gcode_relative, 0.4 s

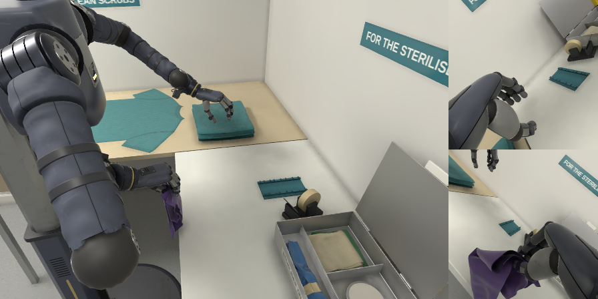R 268 -113 1029, 41 11 -91, 88 24 42, 1, tips 16 34 125, 22 51 126, 4 50 126, -13 47 122, -28 49 109. L 514 207 1061, 32 -19 -93, -81 46 -37, 45, tips 15 -17 124, 21 -77 126, 3 -77 125, -12 -77 121, -28 -80 109. Base. Camera 236 -794 1611, 23 80 -56, 96 -28 -1

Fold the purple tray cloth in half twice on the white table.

T1 G91 G1 X-8.0 Y0.5 Z-15.7 A0.0 B0.0 C0.0 S0.0
T2 G91 G1 X-3.6 Y-8.8 Z-32.7 A0.0 B0.0 C-2.5 S45.2
